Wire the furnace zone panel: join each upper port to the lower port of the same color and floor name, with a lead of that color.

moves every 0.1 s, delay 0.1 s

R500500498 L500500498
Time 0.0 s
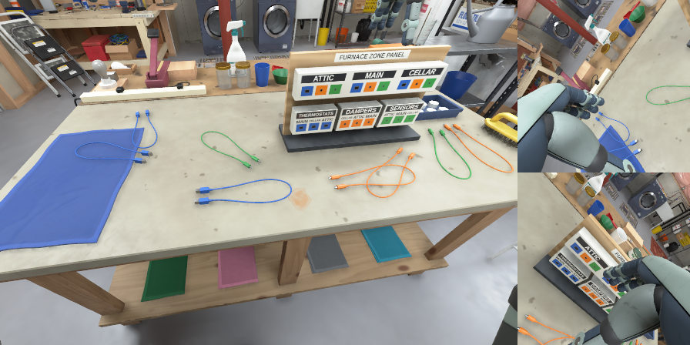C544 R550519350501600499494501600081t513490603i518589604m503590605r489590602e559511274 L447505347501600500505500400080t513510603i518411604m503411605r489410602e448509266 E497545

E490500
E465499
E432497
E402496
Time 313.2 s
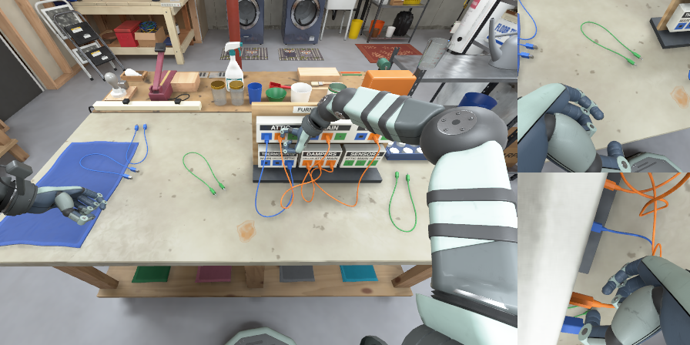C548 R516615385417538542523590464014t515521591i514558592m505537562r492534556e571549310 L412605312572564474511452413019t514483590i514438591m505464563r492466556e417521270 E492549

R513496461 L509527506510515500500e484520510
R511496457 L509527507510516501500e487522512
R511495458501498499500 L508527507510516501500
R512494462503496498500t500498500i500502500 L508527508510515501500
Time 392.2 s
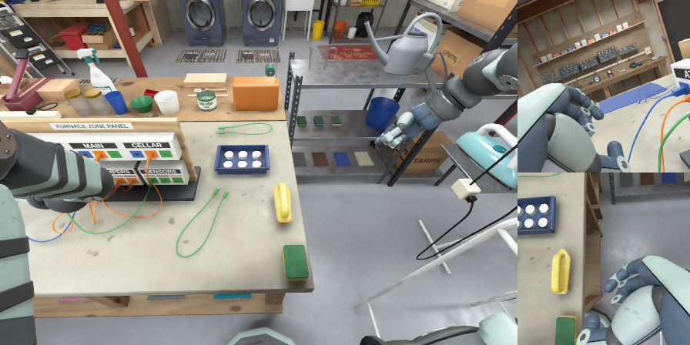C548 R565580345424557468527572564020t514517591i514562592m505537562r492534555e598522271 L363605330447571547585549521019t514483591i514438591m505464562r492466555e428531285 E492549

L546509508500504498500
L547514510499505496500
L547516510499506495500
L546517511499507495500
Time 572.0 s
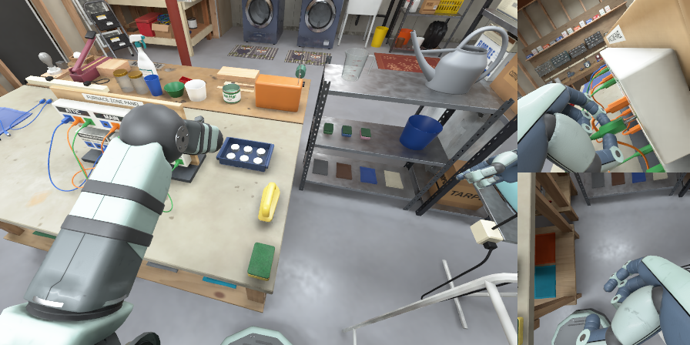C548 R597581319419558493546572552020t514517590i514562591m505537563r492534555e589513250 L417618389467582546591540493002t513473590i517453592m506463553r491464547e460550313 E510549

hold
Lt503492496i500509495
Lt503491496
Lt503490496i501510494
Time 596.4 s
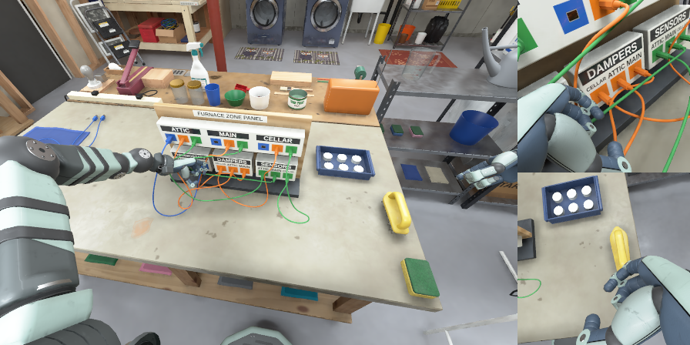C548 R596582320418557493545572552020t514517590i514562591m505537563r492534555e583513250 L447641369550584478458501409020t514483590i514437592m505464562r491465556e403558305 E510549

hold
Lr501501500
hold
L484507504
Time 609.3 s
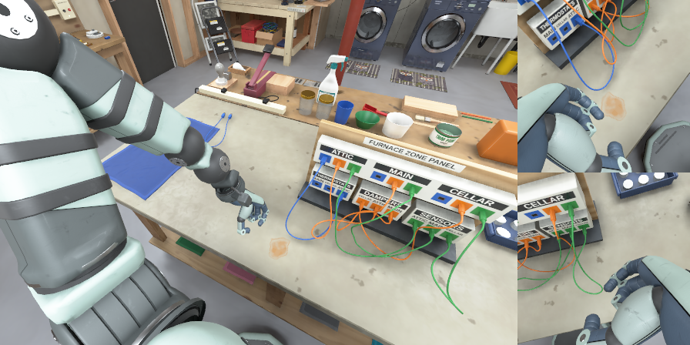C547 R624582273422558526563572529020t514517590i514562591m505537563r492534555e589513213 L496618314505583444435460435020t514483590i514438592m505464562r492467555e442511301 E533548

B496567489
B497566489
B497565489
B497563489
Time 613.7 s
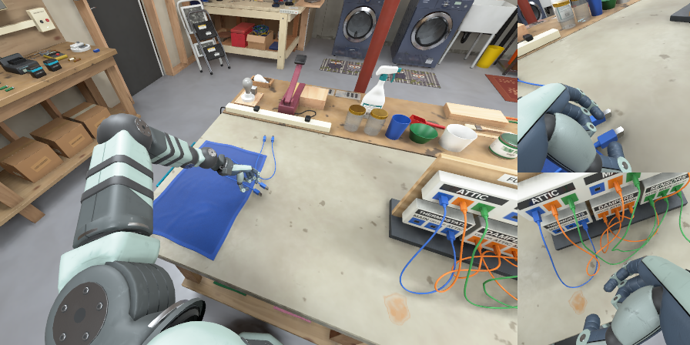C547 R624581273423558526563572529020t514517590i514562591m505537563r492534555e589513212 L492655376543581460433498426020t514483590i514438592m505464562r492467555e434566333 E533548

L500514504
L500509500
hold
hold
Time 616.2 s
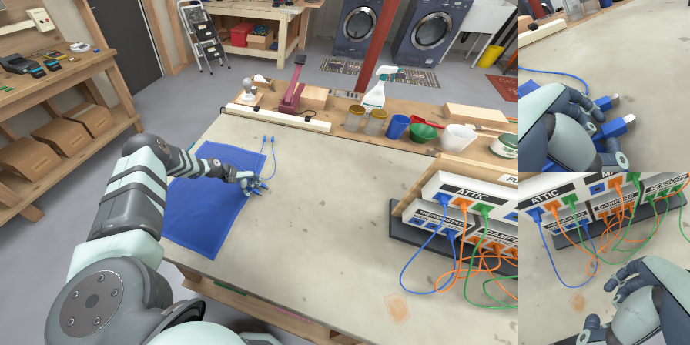C547 R624581273423558526563572529020t514517590i514562591m505537563r492534555e589513212 L494666380545582464437501423013t514479591i514443591m505463563r492466556e438578334 E533548

L500504498500499500500
L499503498i499499500
L499502498
hold
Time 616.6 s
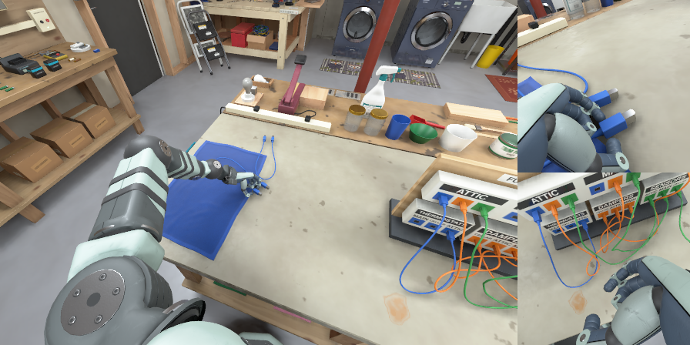C547 R624581273423558526563572529020t514517590i514562591m505537563r492534555e589513212 L494668380545582465437501422014t514479591i514442592m505463563r492466555e438579335 E533548

Lt500498500i500501500
Lt501495500i501505500
hold
Li500505500
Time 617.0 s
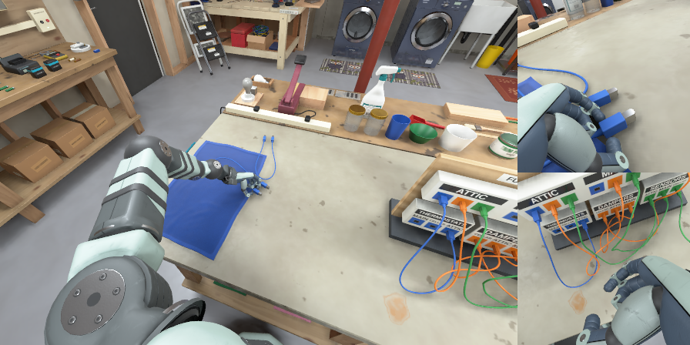C547 R624582273423558526563572529020t514517590i514562591m505537563r492534555e589513213 L494668380545582465437501422011t514478591i514443592m505463563r492466555e438579335 E533548

Li500505500
Lt500499500i501505500
Lt500498500i501505500
L499502498t500497500i501505500
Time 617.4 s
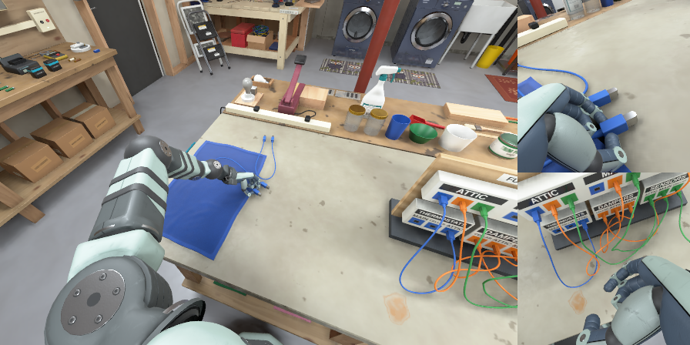C547 R624582273423558526563572529020t514517590i514562591m505537563r492534555e589513212 L494668380545582465437501422005t515474591i515449592m505464562r492466555e438579335 E533548

Lt500500499i500502499
Lt500495498i501506497m500500498r500500499
Lt501491496i502509495m500500497r500500497
Lt501489495i502510494
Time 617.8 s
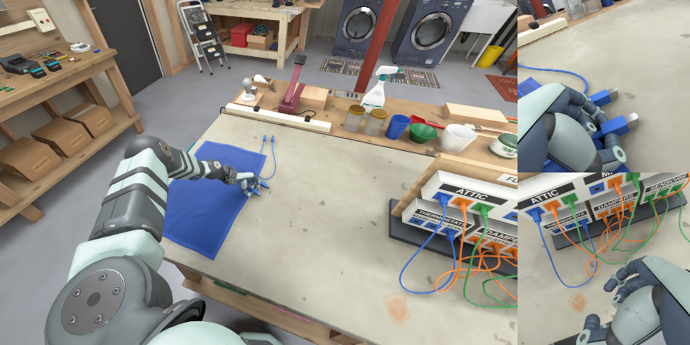C547 R624582273423558526563572529020t514517590i514562591m505537563r492534555e589513213 L494668380545582465437501422003t515474591i516452592m505464562r492466555e438579335 E533548

Li501510494m500500497
Lr500500498
Lm500500497r500500498
Lr500500498
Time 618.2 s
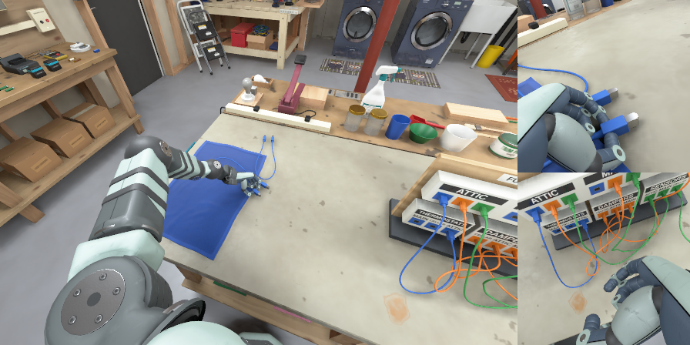C547 R624582273423558526563572529020t514517590i514562591m505537563r492534555e589513212 L494668380545582465437501422003t515473591i516452592m505463558r491466552e438579335 E533548

hold
Lm500500498r500500498
hold
hold
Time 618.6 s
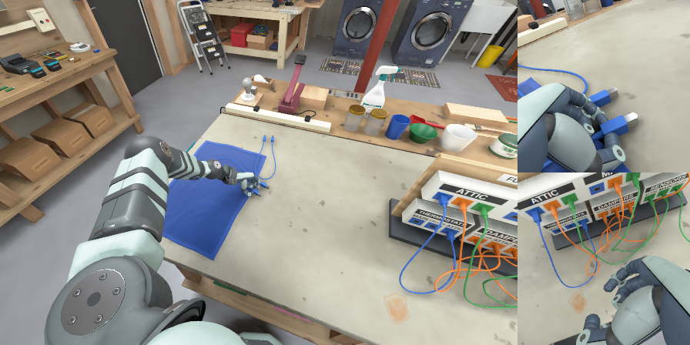C547 R624581273423558526563572529020t514517590i514562591m505537563r492534555e589513212 L494668380545582465437501422003t515473591i516452592m505463556r491466550e438579335 E533548

L499501498m500499498r500499498
L499499498
L499497498
L499495498500500500500
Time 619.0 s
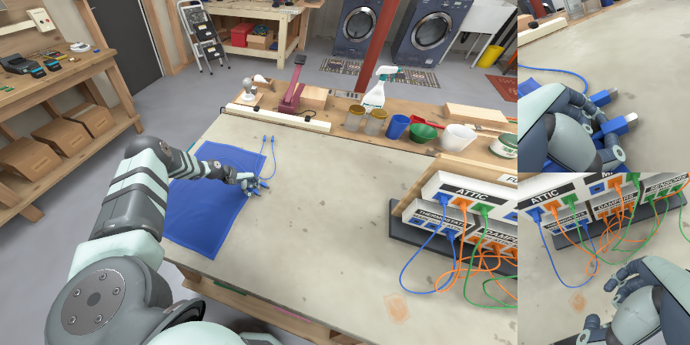C547 R624581273423558526563572529020t514517590i514562591m505537563r492534555e589513212 L494668380545582465437501422003t515473591i515452592m505463554r491465548e438579335 E533548

L499493498m500500499r500499499
L499493499
L500493499
L500493499
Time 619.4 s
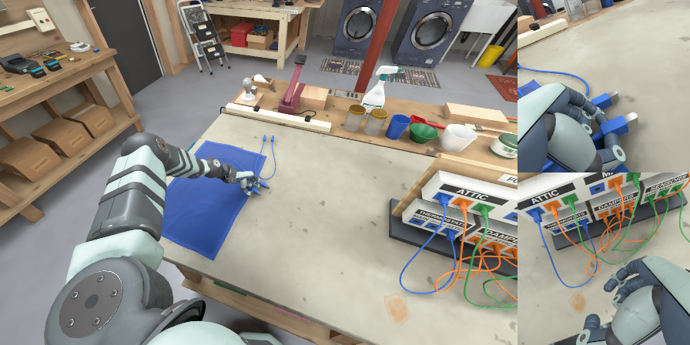C547 R624581273423558526563572529020t514517590i514562591m505537563r492534555e589513212 L494666380545582465437501422003t515473591i515452592m505462553r491464547e438577334 E533548

L500493499
L499493499
L499493499
L500493499
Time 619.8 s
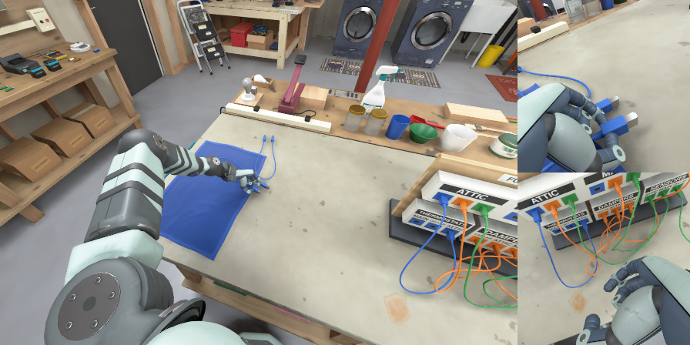C547 R624581273423558526563572529020t514517590i514562591m505537563r492534555e589513212 L494663379545582464437501422003t515473591i515452592m505462552r491464547e437575334 E533548

L500494499
L500496499
hold
hold
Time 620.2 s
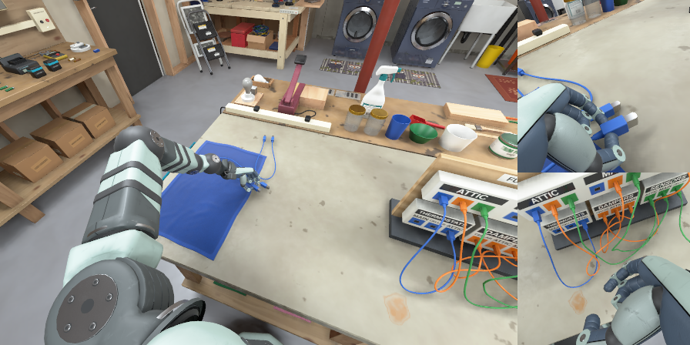C547 R624581273423558526563572529020t514517590i514562591m505537563r492534555e589513212 L494661380545582465437501422003t515473591i515452592m505462552r491464547e437573334 E533548

hold
L500492499
L500484499t502485492i503514491
L499474500499499499500t502483490i504516489
L500465501497497497500t502482490
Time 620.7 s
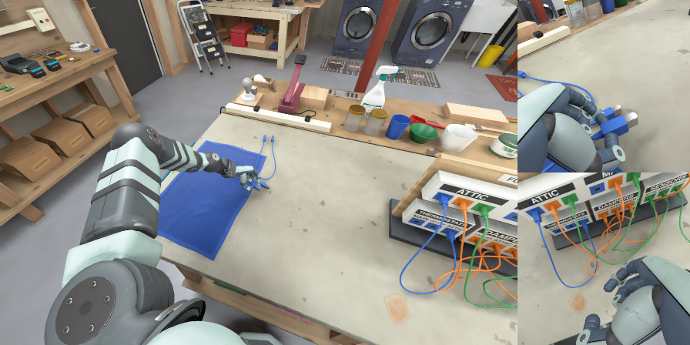C547 R624581273423558526563572529020t514517590i514562591m505537563r492534555e589513212 L494658380545582464437501422003t515473591i515452592m505462552r491464547e436570334 E533548

L500456504494494495500
L500451506491492494500
L500450507490491492500
L501449508489490491500
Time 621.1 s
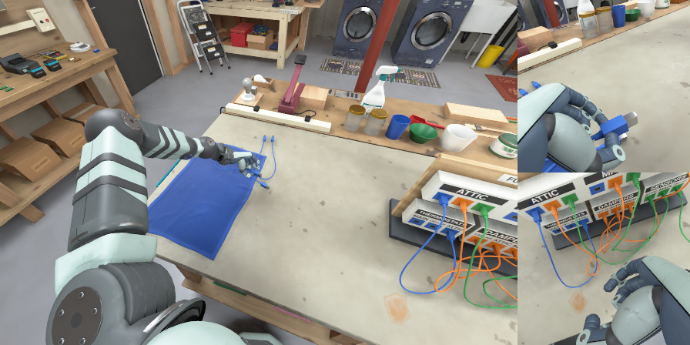C547 R624581273423558526563572529020t514517590i514562591m505537563r492534555e589513212 L494640382554575462444498417003t515473591i515452592m505462552r491464547e430560331 E533548

L501451508488490491500
L501451509488489490500
L501451509488489490500
L501451508488489490500
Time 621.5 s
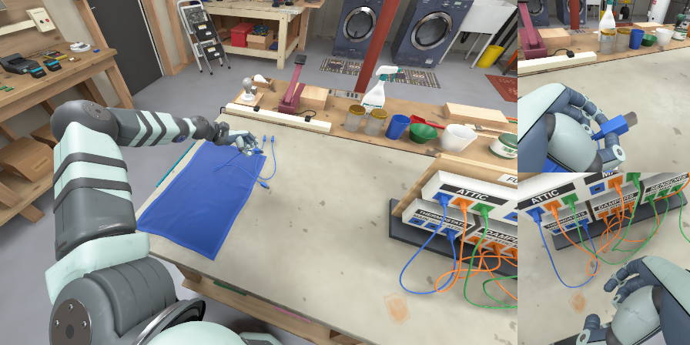C547 R624581273423558526563572529020t514517590i514562591m505537563r492534555e589513212 L495617386570559460457490410003t515473591i515452592m505462552r491464547e423554326 E533548

L501450507489489491500e488495492
L501451507489489491500
L501451507488489490500
L502451507488489490500
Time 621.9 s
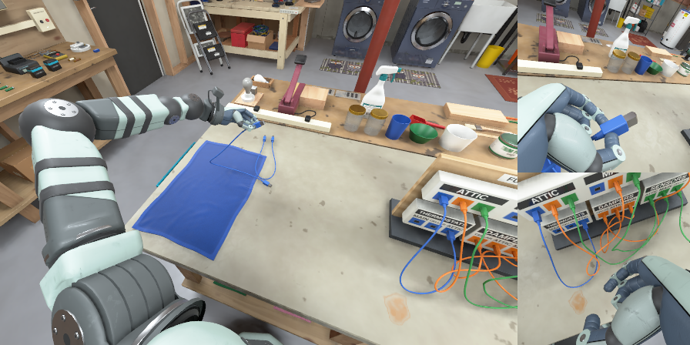C547 R624581273423558526563572529020t514517590i514562591m505537563r492534555e589513212 L496595390584540464470479407003t515473591i515452592m505462552r491464547e417551321 E533548

L502451507489490491500
L502451507489489491500
L502451507489489490500
L502450507489489490500
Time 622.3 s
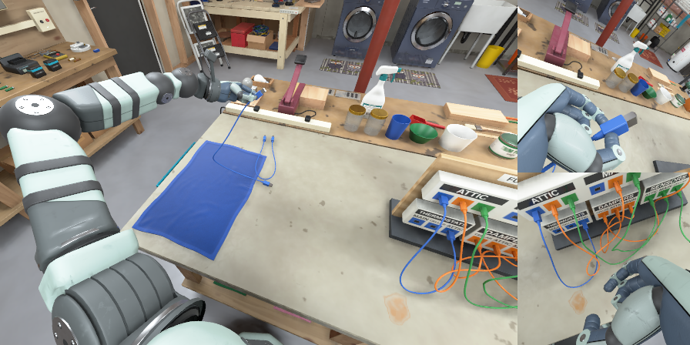C547 R624581273423558526563572529020t514517590i514562591m505537563r492534555e589513212 L497573394594521473481466408003t515473591i515452592m505462552r491464547e415548318 E533548

L502451507488489490500
L502450506488489490500
L502451506489489491500
L502451506489489491500
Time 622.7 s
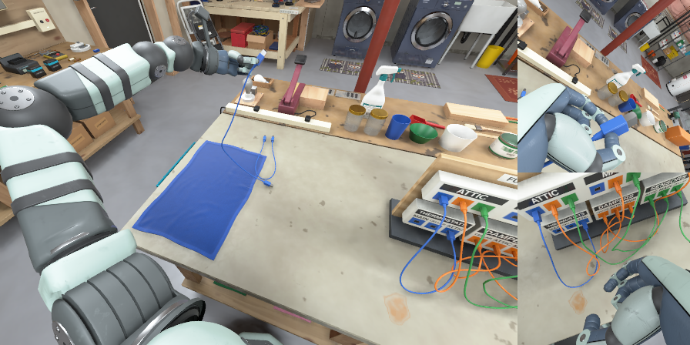C547 R624581273423558526563572529020t514517590i514562591m505537563r492534555e589513212 L498551398599502487489452413003t515473591i515452592m505462552r491464547e416543316 E533548

L503450506488489490500
L503451506488489490500
L504456503490490492500
L505463499492492493500
